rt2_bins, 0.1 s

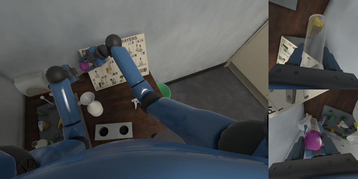R 562 216 275, -1 78 -62, -74 -42 -52, 49. L 563 307 202, 57 9 -81, 71 44 55, 52. Base. Camera 95 -6 830, 47 -5 -88, -10 -100 0

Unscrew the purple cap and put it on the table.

0 128 128 128 126 94 155 148 129 128 128 128 133 124 140 128 128 128
